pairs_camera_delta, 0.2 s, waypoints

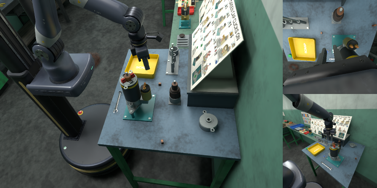R 23 -131 879, 24 62 75, 12 75 -65, 24. Base. Camera 793, -14 -63 -76

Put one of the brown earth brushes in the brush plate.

position x=+27 y=+11 z=+44 rotation rx=+1.0 ry=+3.1 rz=+6.5 | base forward=+0 left=+0 turn_left=+0.0
